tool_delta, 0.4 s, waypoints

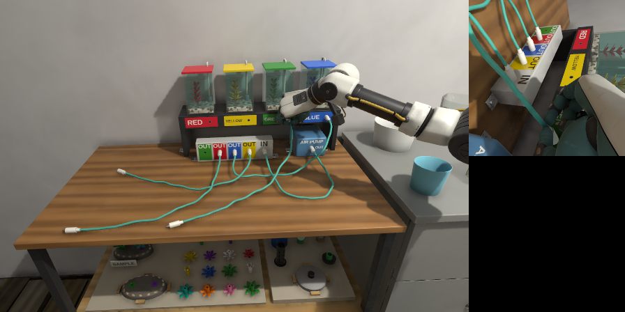R 158 346 838, -2 77 64, -100 0 -3, 0, tips 17 36 106, 19 55 108, 6 43 71, -10 41 63, -21 40 57. Base. Camera 466, -2 48 88, 100 4 0

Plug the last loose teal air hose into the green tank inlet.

R493499504500500500500t502508496i502492496m500500495r500500496l500501497 B500500500
